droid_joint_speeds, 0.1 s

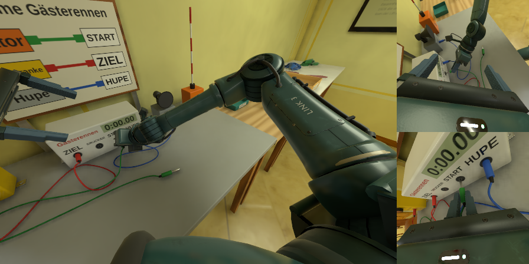R joints 105 14 -119 97 -142 29 120, 552 93 52, 59 57 -57, 29 -81 -51, 13. L joints 65 45 -26 105 -75 89 -49, 456 145 245, 18 -78 -61, -92 9 -38, 110. Torso joints 256. Base. Camera 109 -32 396, 72 -29 -62, -38 -93 0

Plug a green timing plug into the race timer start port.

[-0.01, -0.03, -0.01, -0.08, 0.03, -0.05, -0.03, 1.00, 0.01, -0.01, -0.01, 0.00, -0.01, 0.00, 0.01, 0.00, 0.000, 0.000, 0.000, 0.00]
